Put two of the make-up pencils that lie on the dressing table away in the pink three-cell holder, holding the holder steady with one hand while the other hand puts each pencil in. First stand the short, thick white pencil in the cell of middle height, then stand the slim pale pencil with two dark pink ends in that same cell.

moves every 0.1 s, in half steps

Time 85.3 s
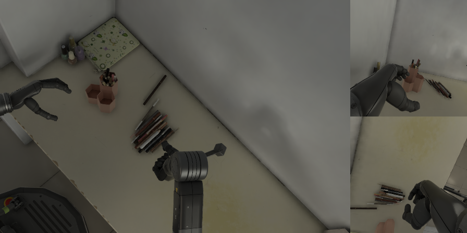C568 R533760318464560572519580443004t518533606i518560608m506543574r490540566l479540559e540740227 L457774355586549483464534413076t515498625i521408626m504408625r488407622l473406607e333784325

R490514502490534520500 L514510520489478503500
R493510502492526515500 L509504516492484503500
R494504500496514507500 L503500508
hold
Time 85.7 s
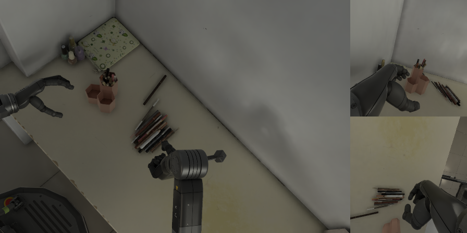C568 R532762319470560574503578438004t517533606i518560608m506543574r490540566l479540559e540742228 L458775358586550489471530409076t515498625i521408626m504408625r488407622l473406607e341791320

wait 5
R499496499
hold
L499496499
hold
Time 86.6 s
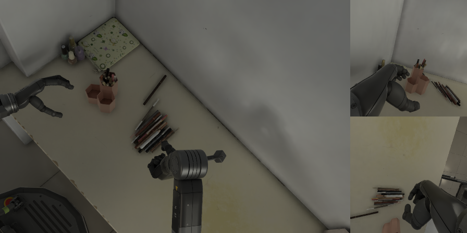C568 R532762319470560574503578438004t517533606i518560608m506543574r490540566l479540559e540742228 L458775358586550489471530409076t515498625i521408626m504408625r488407622l473406607e341791320

hold
R497504500496514507500 L502498507497496503500
R493508502491526516500 L504500514493490505500
R489512503489534522500 L507502522489486506500
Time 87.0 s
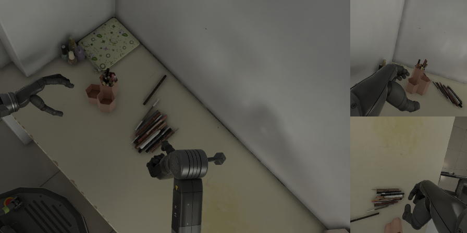C568 R532763319473561575494576436004t517533606i518560608m506543574r490540566l479540559e540742229 L459775359585551490473527408076t515498625i521408626m504408625r488407622l473406607e343792320

R489512503487534521500 L510502525488484508500
R490512505488534519500 L511504526488484511500
R493510505487534521500 L510508525488484511500
R492510506487536521500 L511510523488484511500
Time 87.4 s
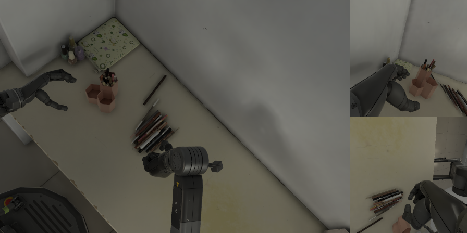C568 R530766320482564575468568434004t518533606i518560608m506543574r490540566l479540559e539744231 L461777365583555495482518403076t515498625i521408626m504408625r488407622l473406607e352796322

R490510505487536521500 L514512520488484511500
R490510505486534519500 L517514517488484511500
R492510506486534519500 L518518516487486512500
R492508506486534519500 L519518514487486512500
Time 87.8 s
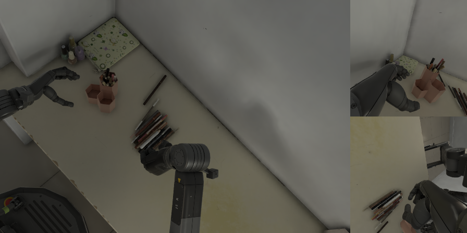C568 R529769321491570571444555439004t518533606i518560608m506543574r490540566l479540559e538745233 L464780369579561498492508401076t515498625i521408626m504408625r488407622l473406607e362799323

R491508508486534519500 L520516510489486512500
R491508508486534519500 L519512506491488510500e545506513
R492508506486534519500 L513508504493492507500e533502514
R492508506486532519500 L507502501496496504500e517500508
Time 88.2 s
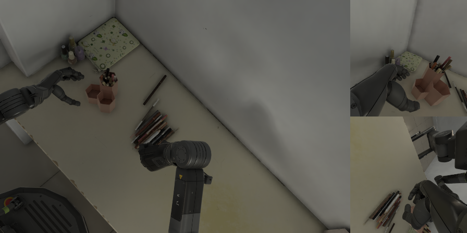C568 R528771323497576565424540449004t518533606i518560608m506543574r490540566l479540559e537747236 L467784371575566500499501400076t515498625i521408626m504408625r488407622l473406607e371800325

R491508508486534519500 Le507500501
R491508508484534518500
R492510506484534518500
R493510507484534518500
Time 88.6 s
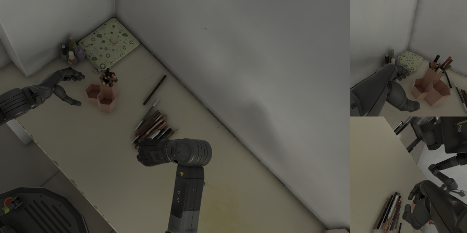C568 R527773324501583556410525465004t518533606i518560608m506543574r490540566l479540559e536748237 L468784371574567500500500400076t515498625i521408626m504408625r488407622l473406607e372800325

R492512506484536518500
R492512506484536518500
R492512506484536518500
R493510507485534516500
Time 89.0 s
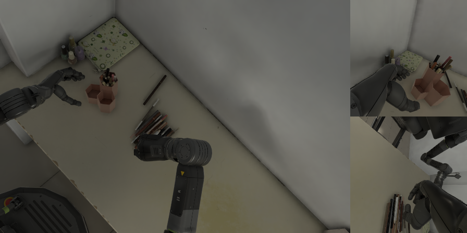C568 R526777325503589546401510487004t518533606i518560608m506543574r490540566l479540559e536750238 L468784371574567500500500400076t515498625i521408626m504408625r488407622l473406607e372800325

R493510507485534516500
R493512507485534516500
R493512507485536516500
R495512506485536516500
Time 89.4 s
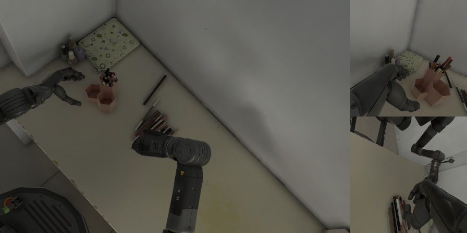C568 R524779326502594535401499510004t518533606i518560608m506543574r490540566l479540559e535752238 L468784371574567500500500400076t515498625i521408626m504408625r488407622l473406607e372800326

R495512506485536516500
R495512506485536516500
R493512507485536516500
R493512507487536518500
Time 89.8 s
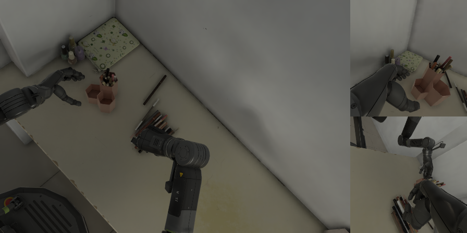C568 R523782327499597524407490535004t518533606i518560608m506543574r490540566l479540559e534754237 L468784371574567500500500400076t515498625i521408626m504408625r488407622l473406607e372800325

R495512509487534518500
R495512509487534518500
R495512509487534518500
R495510509490534518500
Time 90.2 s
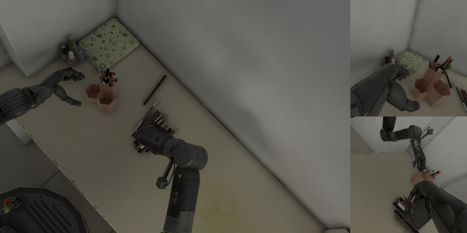C568 R522785329492598516420484557004t518533606i518560608m506543574r490540566l479540559e534756236 L468784371574567500500500400076t515498625i521408626m504408625r488407622l473406607e372800325

R496510507491530516500
R497514503494518510500
R497518500
R497516500500502500500
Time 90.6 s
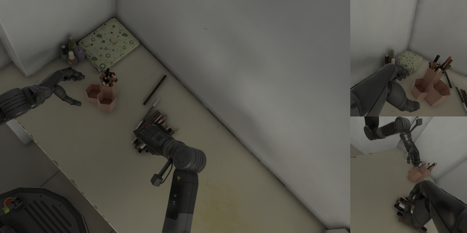C568 R522788330486598513430481569004t518533606i518560608m506543574r490540566l479540559e533758235 L468784371574567500500500400076t515498625i521408626m504408625r488407622l473406607e372800325

R499510499
R499504499
hold
hold
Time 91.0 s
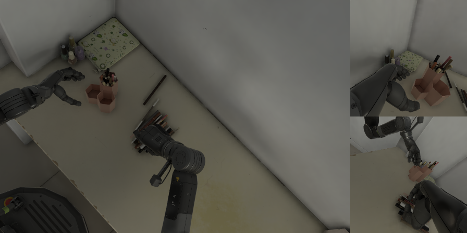C568 R522790330486598513430481569004t518533606i518560608m506543574r490540566l479540559e533759235 L468784371574567500500500400076t515498625i521408626m504408625r488407622l473406607e372800326

hold
R499504499 L506502500
R500510500 L514504499
R500518500 L525508499
R500522500 L533510500
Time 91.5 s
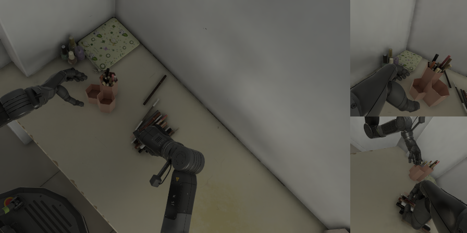C568 R522792330486598513430481569004t518533606i518560608m506543574r490540566l479540559e532759235 L470785371574567500500500400076t515498625i521408626m504408625r488407622l473406607e375801325

R499522499 L537510498
R499518499 L534508498
R499512499 L528506498
R499508499 L523504499
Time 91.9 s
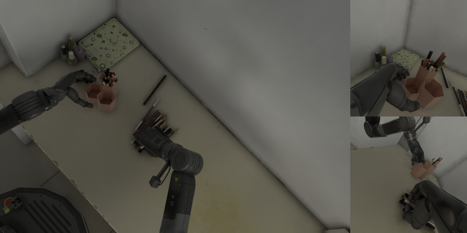C568 R522796330486598513430481569004t518533606i518560608m506543574r490540566l479540559e532761235 L477787371574567500500500400076t515498625i521408626m504408625r488407622l473406607e380801325

L513500498
L504500498
hold
R499502499
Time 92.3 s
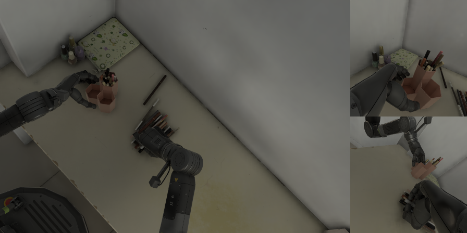C568 R522797330486598513430481569003t518534606i518560608m506543574r490540566l479540559e531761235 L479788371574567500500500400076t515498625i521408626m504408625r488407622l473406607e382801325

hold
hold
Rt500498502
Rt500503501i500495500 Lt500497500i500504500m500505500r500505500l500511502
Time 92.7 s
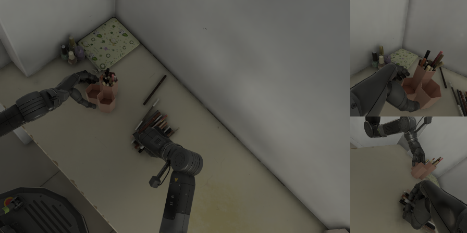C568 R522797330486598513430481569002t518534605i518560608m506543574r490540566l479540559e531761235 L479788371574567500500500400076t515498625i521408626m504408625r488407622l473406607e382801325

Rt500504501
Lt500497500i500504500m500505500r500505500l500509501
Rt500497500i500499499 Lt500497500i500504500m500505500r500505500l500505500
Rt500499499i501497498m500500499r500500499l500500499 Lt500497500i500504500m500505500r500505500l500505500
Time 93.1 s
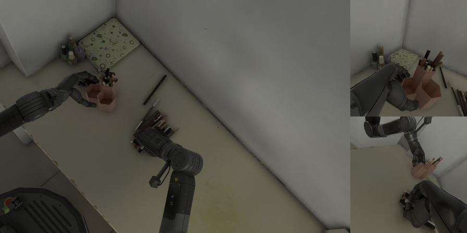C568 R522797330486598513430481569000t518537606i518558608m506543574r490540566l479540559e531761235 L479788371574567500500500400067t515495625i521413626m504414625r488414622l473418609e382801325

Rt501501499i501496498m500500497r500500497l500500497 Lt500497500i500504500m500505500r500505500l500505500
Rt500502499 Lt500497500i500504500m500505500r500505500l500505500
Rm500500497r500500497 Lt500496500i500504500m500505500r500505500l500505500
Rt500502500m500500497r500500497l500500498 Lt500496500i500505500m500505500r500505500l500505500
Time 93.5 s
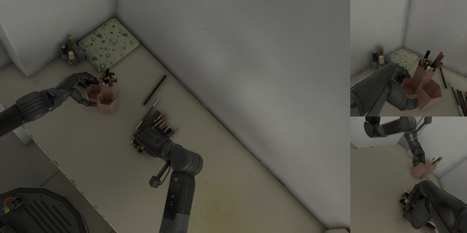C568 R522797330486598513430481569000t518537605i519556607m506543571r490540563l479540557e531761235 L479788371574567500500500400057t515491625i521418626m504420625r488420622l473425609e382801325

Rm500500497l500500498 Lt500496500i500505500m500505500r500505500l500505500
Rm500500497r500500497l500501498 Lt500495500i500505500m500505500r500505500l500505500
Li500505500m500501500r500505500l500505500
Rm500500497r500501498l500501498 Lt500501500i500505500r500505500l500505500
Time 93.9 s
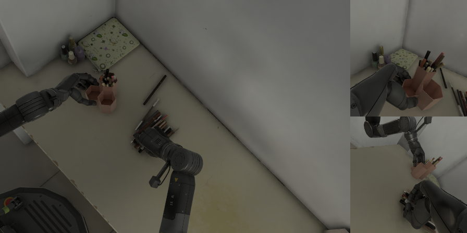C568 R522797330486598513430481569000t518537605i519557607m506543567r490540560l479540554e531761235 L479788371574567500500500400049t515488625i521424626m504424626r488426622l472431609e382801325

Li500502500r500505500l500505500
Lt500494499m500502499r500501500l500495500
Rm500501499r499501499l500500499 Lt500489499i500502499m500503499l500494500
R499498499 Lt500490499i500503499r500502500
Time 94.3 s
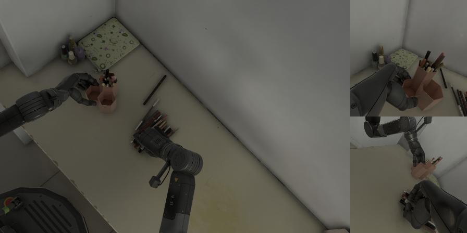C568 R522797330486598513430481569000t518537605i519557607m506544565r490541558l478541553e531761235 L479788371574567500500500400049t515488624i521425626m504424625r487428622l472430609e382801325

R499496499 Li500505499m500504499r500503499l500499500
R499490499 Lm500504500
R499482499
R499474499 Lr500501500
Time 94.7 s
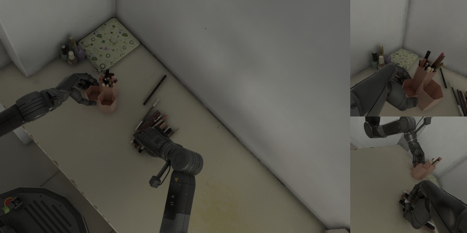C568 R522795330486598513430481569000t518536606i519556607m506544565r490542558l478541552e532761235 L479788371574567500500500400048t515488624i521426625m504425625r487429621l472429609e382801325

R499466499t500503499i500497499r500501499
R499456499
R499446499
R499440499
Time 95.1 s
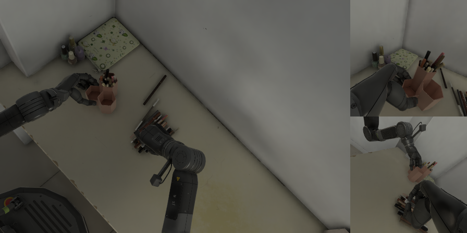C568 R522788330486598513430481569000t518537606i518556608m506544565r490542557l478541552e533757235 L479788371574567500500500400048t515488624i521426625m504425626r487429621l472429609e382801325

R499438499
R499448499
hold
R499490499
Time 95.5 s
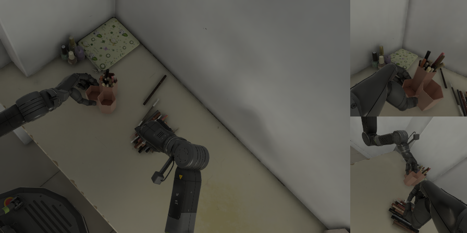C568 R522778330486598513430481569000t517537606i518556608m506544565r490542557l478541552e535753236 L479788371574567500500500400048t515488624i521426625m504425626r487429622l472429609e382801325

hold
hold
hold
R497496500500502503500
R496494502499506510500t501502499r500500501
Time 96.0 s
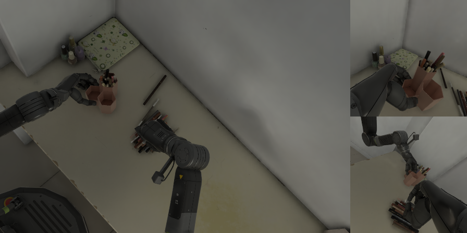C568 R522778330486598513430481569000t517537606i518556608m506544565r490542557l478541552e535753236 L479788371574567500500500400048t515488624i521426625m504425626r487429621l472429609e382801325

R495492503498512517500m500500501l501500501
R493490505497516524500m500500502r500499502l501500502
R493488505496520529500i500498499
R493488505496522531500t500501499m500500502r500499502l500499502
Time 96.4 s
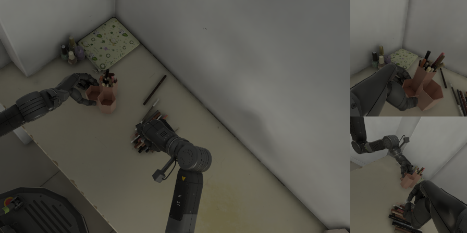C568 R520776331472595513441472576000t518536606i519556608m506544566r490542559l479541554e534755235 L479788371574567500500500400048t515488624i521426625m504425626r487429621l472429609e382801325

R492488503496524531500m500500502
R492488503495524533500r500500501
R492488503495524533500m500500502r500500501
R492488503498524533500t500502500l501500501
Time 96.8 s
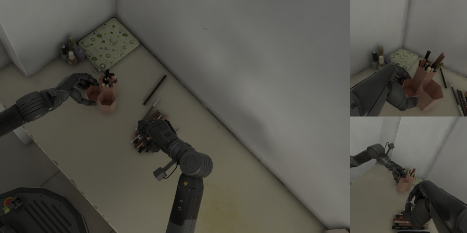C568 R518774332456589515459465584000t518536606i519556608m506544568r490541560l478540555e533758233 L479788371574567500500500400048t515488624i521426625m504425626r487429622l472429609e382801325

R489490503498524533500
R489488503498522533500
R489488503495522533500
R489488503495522533500
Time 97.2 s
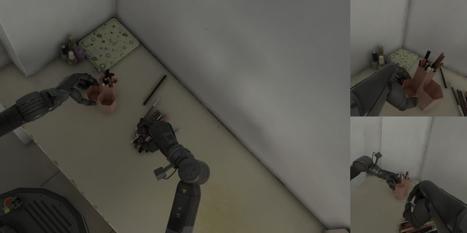C568 R516772333440577521481461590000t518536606i519556608m506544569r490541561l479540556e532762229 L479788371574567500500500400048t515488624i521426625m504425626r487429622l472429609e382801325

R489488503496524531500
R490490502498524533500e487526478
R489490503496524534500
R489490503495522533500
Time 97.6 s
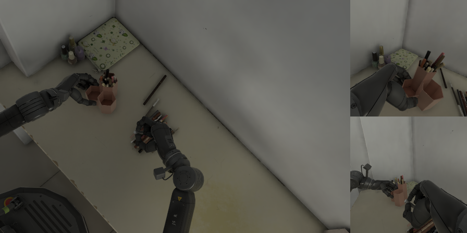C568 R513770334427561531508463593000t518536606i519556608m506544569r490541561l479540556e530766224 L479788371574567500500500400048t515488624i521426625m504425626r487429622l472429609e382801325

R488486505496522531500e515476465
R486488504496522531500e532442459
R488488505496524531500e535432464
R485488508496524534500e527442476
